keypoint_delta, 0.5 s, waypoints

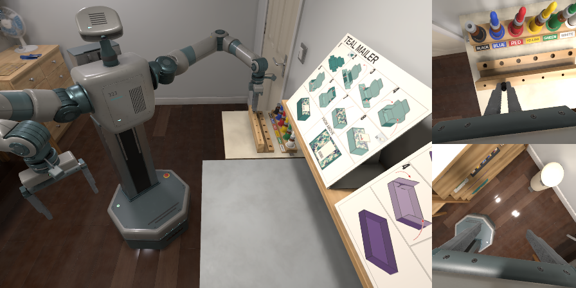R -455 620 430, 0 100 0, -73 0 -68, 128. L 224 752 1170, 0 100 0, 3 0 -100, 14. Base. Camera 856, 0 66 75, 100 0 0

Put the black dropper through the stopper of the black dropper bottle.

R500500500500500500500500500 L526434511500499504501499495 B500500500
